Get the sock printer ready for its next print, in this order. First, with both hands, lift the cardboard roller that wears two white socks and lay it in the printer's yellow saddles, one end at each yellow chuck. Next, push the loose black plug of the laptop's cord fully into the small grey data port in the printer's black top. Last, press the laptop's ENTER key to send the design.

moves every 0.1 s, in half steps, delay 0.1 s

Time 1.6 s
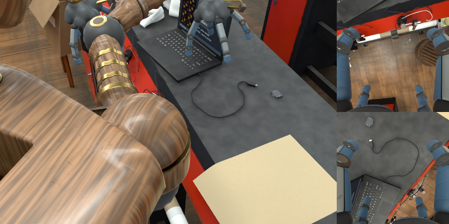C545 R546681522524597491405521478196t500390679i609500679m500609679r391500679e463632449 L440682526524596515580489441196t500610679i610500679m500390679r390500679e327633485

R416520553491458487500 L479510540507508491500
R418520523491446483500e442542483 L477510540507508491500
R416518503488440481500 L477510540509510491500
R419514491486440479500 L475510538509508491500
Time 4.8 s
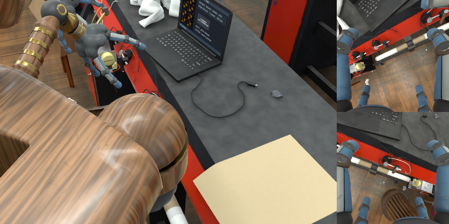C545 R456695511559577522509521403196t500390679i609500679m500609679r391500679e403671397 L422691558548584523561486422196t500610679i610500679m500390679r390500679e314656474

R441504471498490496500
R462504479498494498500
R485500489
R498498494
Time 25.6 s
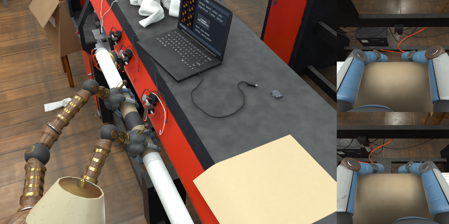C545 R487843532565571528481551416053t500459674i532498674m497531674r469501674e415833418 L454841608565571529574451453053t500541675i530501673m498469673r469498674e359817498

R524526502 L535540507t499488495i487485494m516514494
R512524497t500511497i483502492m503482491r518499492 L524544504
R508522497 L516548501t500491497i484499493m499516493r516501493
R508526499m506484493 L510556501
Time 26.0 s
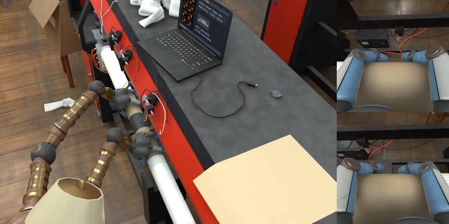C545 R492849533565570529480553417051t500458675i530497673m494528672r471501673e418837419 L460844609565570529574453452051t500541674i531502673m502470673r471499673e366817499

R502534500i487504495m508489496r512497495 L504566500
R496536500t500511496i489506496m509494499r504495499 L498568498t500491498i485494495m501508497r509503497
R492514501t500509497r504491500 L496524496i489496496m505508497
R490494497t500507497m507491497r503489499 L491490493i490496497m507508497r510503496
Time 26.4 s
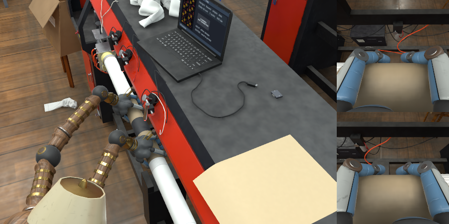C545 R494856533566571525480549415044t500462674i527496671m495525671r478506670e419840420 L463856610565571526573450453042t500538674i526505671m495477670r475496671e369822499

R492494499i490506497m508491497r504488499 L491490493
R494496500
Ri491507497m509492497r504487499
L496494496
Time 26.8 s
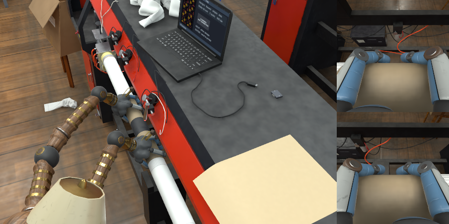C545 R493856533566570526481549415044t500462674i528496672m495526672r477505671e419840419 L461855610566571527573450453042t500538674i527505671m495477670r475496670e368823499

Rt500506498i491508497m509493498r504486499 L498494496
R498496500m510493498r504486498 L500494496m508508497
R500494496500500500500r504485498
Ri491508497
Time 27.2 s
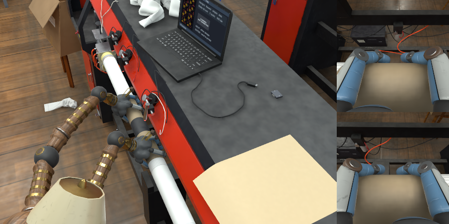C545 R493856533567570526481549415045t500461675i528497672m495526672r476504672e419841419 L461856610565571527573450454042t500538674i527505671m495477670r475496670e367823499

R498494498
Rt500507497i491509497m512494498 L496492496
hold
R500494496500500500500r504486498 L500492496
Li490495497m509508497
hold
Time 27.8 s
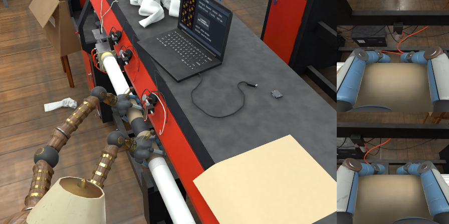C545 R493856533567569525482549415045t500461674i528497672m494526672r476502672e419841419 L462855610566570527573450454042t500538674i527505671m495477670r475496670e367823499

Rt500508497i491510497m514494498r503486498
R500498496t500505498i495504498m508496499r502492499 L500496496500500502500t500496499i494497498m504505498r506503498
Rt500501500i499501500m501499500r501499500 Lt500499500i499500500m501501500r501501500
Rt500499500i501500500m500501500r499500500 Lt500501500i501500500m500499500r499500500
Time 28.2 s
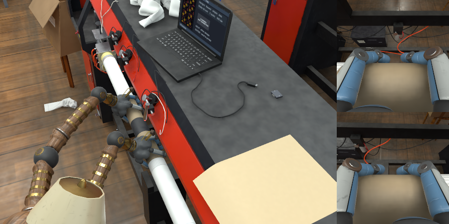C545 R493856533568569525482549415046t500461674i528496673m494526673r475502672e419841419 L462856610566570527573449454043t500538674i528505672m495477670r475496671e367823499

Rt500499500i501501500m501501500 L500492494500500502500t500501500m501499500r499500500
Rt500498500i502501500m502502500r499498500 Lt500502500i501499500m502499500r499501500
Rt500498500i502501500m502502500r498498500 Lt500502500i502499500m502499500r499502500
Rt500490502i515502503m504514503r486496503 L502490496t500510501i514497503m504485503r486503503
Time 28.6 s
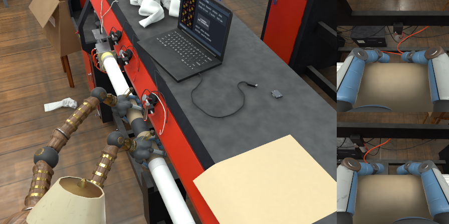C545 R493856533568569525482549415052t500458675i531496673m492529673r472504673e419841419 L462856610566570527573449454048t500541675i530506672m493473671r472494671e367824499

Rt500480503i527504505m505529505r470495505 Lt500520503i528495505m505469506r471505506
Rt500471502i531503504m506539504r460495504 Lt500527503i531496506m506458506r460506506
Rt500477502i525502503m507540501r457497501 Lt500523502i526497503m507455502r457507502
Rt500483500i520501501m504523500r476500500 Lt500518501i521499502m503471501r470503500
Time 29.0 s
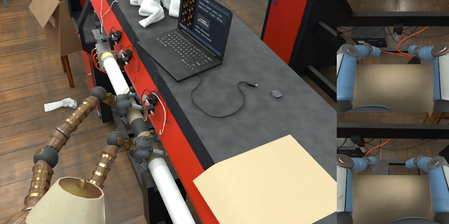C545 R493855532567569526482549415110t500432678i558499678m498561678r439499678e419841419 L462855610566570527573450453108t500566678i558501678m499438678r439499678e367823499

Rt500486501i518500501m501513501r487501501 L500502496t500515500i519499500m500486500r485500500
Rt500485500i518500500m499510501r491501501 Lt500516500i519500500m499493501r492499501
R502498498t500486500i517500500m499512501r490501501 Lt500515500i516500500m499492501r493499501
Rt500492500 Lt500508500
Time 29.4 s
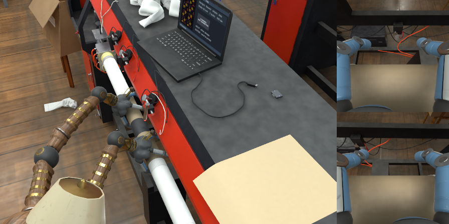C545 R493856532567570525482549415151t500413679i581500679m500583679r416500679e419841419 L462855610566570527573450454152t500587679i582500679m500415679r415501678e368823499

Rt500498500 Lt500501500i505500500
Rt500503500r498500500 Lt500497500m500499500
Rt500503500 Lt500498500
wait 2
L496490494
L481476490
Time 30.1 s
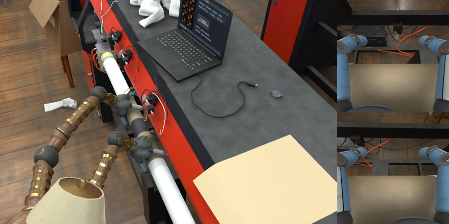C545 R493856533567570525482549415160t500410679i589500679m500590679r411500679e419841419 L461855610566571527573450454160t500590679i589500679m500410679r411500679e367823499

R494492495502500502500 L460458483
R477478492504500506500 L444440477
R461460487 L435428471
R450444480 L431428472
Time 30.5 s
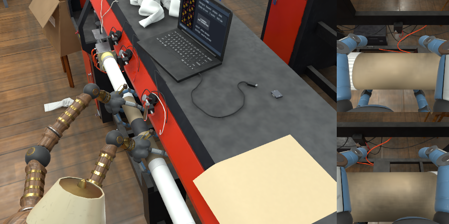C545 R490853532565571527480550416160t500410679i589500679m500590679r411500679e418840418 L452846606565570527573450454160t500590679i589500679m500410679r411500679e359821498

R444436475 L427438472
R443436467502502502500e481478486 L422448474
R451448468e487488489 L444466483
R476472482e498496498 L479486492
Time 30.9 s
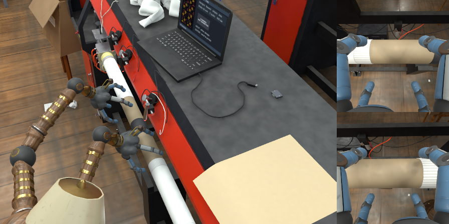C545 R477840526565571528480551416160t500410679i589500679m500590679r411500679e412834414 L435833601565570528573450454160t500590679i589500679m500410679r411500679e345816493

R498492494
hold
hold
hold
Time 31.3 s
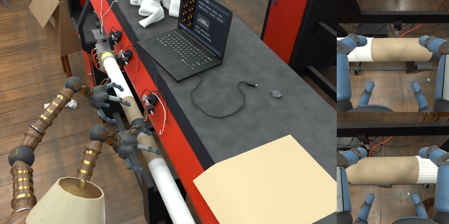C545 R476838525565571527479551416160t500410679i589500679m500590679r411500679e411834413 L435833600565571527573450454160t500590679i589500679m500410679r411500679e343816493

hold
R502500496 L502500496
L502502496
hold
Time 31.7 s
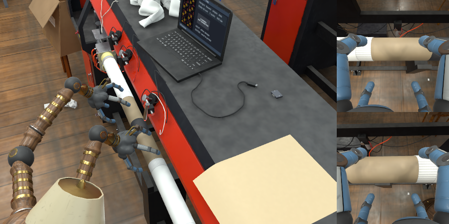C545 R476838524565571527479551416160t500410679i589500679m500590679r411500679e411834413 L434833600566571527573450454160t500590679i589500679m500410679r411500679e343816493

R500498498
hold
hold
R495492486502502500500
R484482471504504500500e495510492
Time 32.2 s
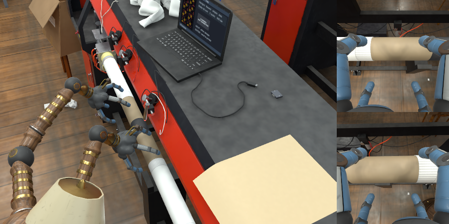C545 R476838524565571527479551416160t500410679i589500679m500590679r411500679e411834413 L434833600566571527573450454160t500590679i589500679m500410679r411500679e343816493

R470470454506506501500e489512483
R463464441506510501500e486514477
R460462431508512503500e488522477
R462466429510512505500e490526477
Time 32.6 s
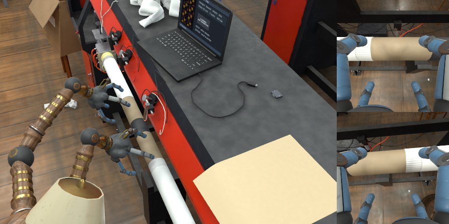C545 R468832514566570527474555420160t500410679i589500679m500590679r411500679e408836408 L434833600566571527573450454160t500590679i589500679m500410679r411500679e343816493

R464468427510512505500e492528477
R464468427510514505500e496528480
R467474437508512503500e499522488
R476480452506510503500e502514496
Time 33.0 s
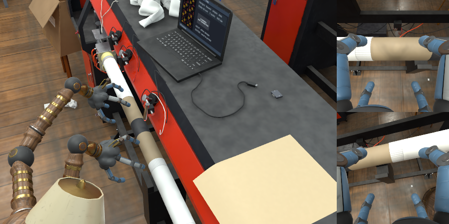C545 R460825498565570528466561428160t500410679i589500679m500590679r411500679e405843401 L434833600566571527573450454160t500590679i589500679m500410679r411500679e343816493

R488488473e504508504 L502498498
R497494490
hold
hold
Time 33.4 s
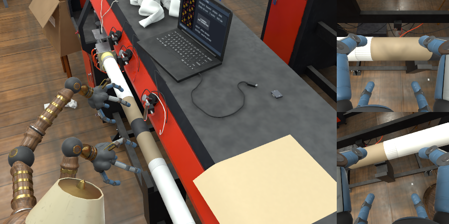C545 R457823494565571527463562431160t500410679i589500679m500590679r411500679e405846400 L434833600566571527573450454160t500590679i589500679m500410679r411500679e343816493

R502498496
hold
hold
R504500498
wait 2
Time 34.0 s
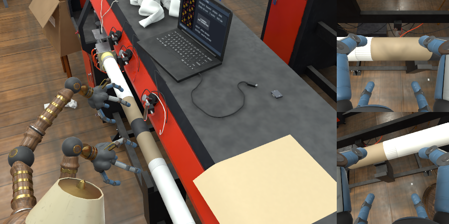C545 R458823493565571527462561430160t500410679i589500679m500590679r411500679e405846400 L434833600566571527573450454160t500590679i589500679m500410679r411500679e343816493

hold
L465480489
L428462482
L408456480500500500500
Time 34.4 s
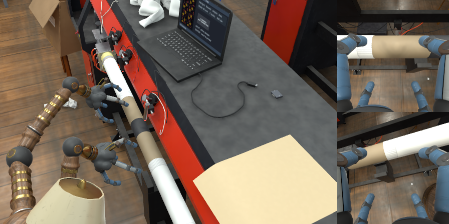C545 R458823494565571527462561430160t500410679i589500679m500590679r411500679e405846400 L429831599565571527573450454160t500590679i589500679m500410679r411500679e341816492

L418462479
L453476486
hold
hold
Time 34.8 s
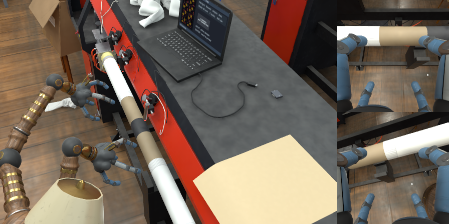C545 R458823493565571527462561431160t500410679i589500679m500590679r411500679e405846400 L415825596566570527573450453160t500590679i589500679m500410679r411500679e331813487

hold
hold
hold
Rt500520502i487500501m500487501r513500501
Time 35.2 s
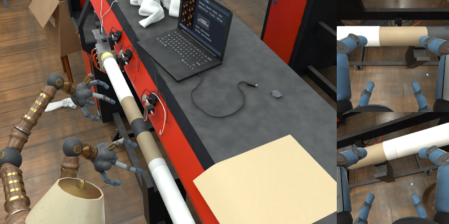C545 R458823493565571527462561430160t500410679i589500679m500590679r411500679e406846400 L415825596565571527573450454160t500590679i589500679m500410679r411500679e332813488

R502498498t500518502i488500501r512500501
Rt500514503i491500502m500495503r510500502
Rt500512502i493500502m500487500r507500502
Rt500512502i493500502m500487500r507500502
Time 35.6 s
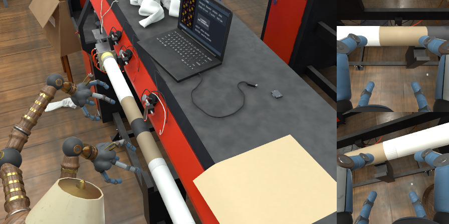C545 R458823494565571527462561430132t500429682i578500681m500580681r422500681e406846400 L415825596565571527573450454160t500590679i589500679m500410679r411500679e332813488

Rt500513501i491500501m500487500r509500501
Rt500514500i491500501m500487499r509500501
Rt500514500i491500501m500487499r509500501
Rt500514499i491500500m500487498r509500500
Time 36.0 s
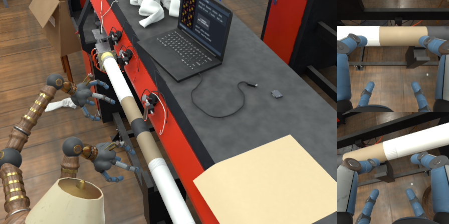C545 R458823494565571527462561430096t500447683i568500682m500562680r432500682e406846400 L415825596565571527573450454160t500590679i589500679m500410679r411500679e332813488

Rt500514498i491500500m500488497r509500500
Rt500515498i491500500m500488497r509500500
Rt500514497i492500500m500488497r508500500
Rt500512497i492500500m500488496r508500500
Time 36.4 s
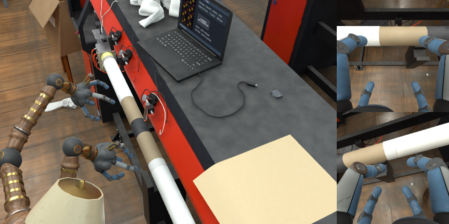C545 R458823494565571527462561430062t500466681i557500682m500547677r443500683e406846400 L415825596565571527573450454160t500590679i589500679m500410679r411500679e332813488

R502496496i492500500m500488496r509500500 L502492496
R502490496i492500500m500489496r509500500e502492504 L502486496e506492503
R502482498i491500499m500489495r509500499e502482504 L500480498e506484503
R502476498i491500499m500489495r509500499e502476502 L500476498e506480503
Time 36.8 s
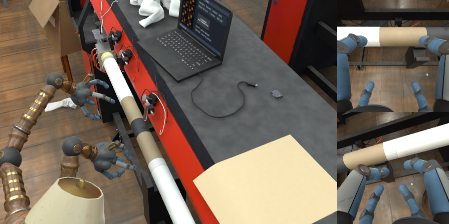C545 R458821493565571527462561430039t500475679i548500682m500533672r453500683e406845400 L415823596565571527573450454160t500590679i589500679m500410679r411500679e332812488

R500470496i491500499m500489495r509500499e502472502 L502470496e506474503
R500464496i491500499m500490494r509500498e502466504 L502464496e506468503
R502458498i491500498m500490494r509500498e502460504 L502458496e506462503
R502454498i491500498m500490493r509500498e502454504 L502452496e508458503
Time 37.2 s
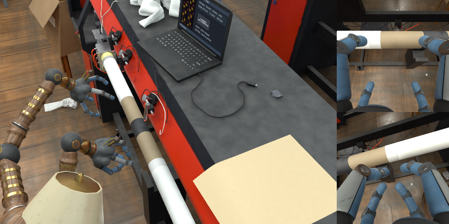C545 R458814493565571527462561430025t500475679i537500681m500520665r464500681e406839400 L415817596565571527573450454160t500590679i589500679m500410679r411500679e332806488

R502448498i492500498m500491493r507500498e500450504 L502446498e508454503
R502452496m500491493e500454504 L500450498e508456503
R502458496m500491492e502460504 L500458496e506462503
R502458498m500492492r501500500e502460504 L502458496e506462503
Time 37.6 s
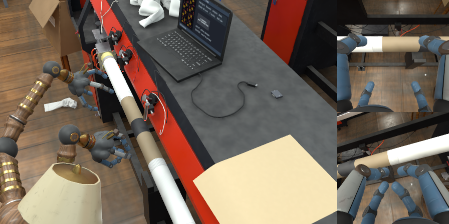C545 R458804493565571527462561430014t500475679i528500679m500508657r472500679e405829401 L415806596565571527573450454160t500590679i589500679m500410679r411500679e332796488

R502458498m500492492e502458504 L502456496e506462503
R502458498m500492492e502458502 L502456496e506460503
R500454496m500493491e502456504 L502454496e506458503
R500456496m500493491e502458504 L502456498e506460503
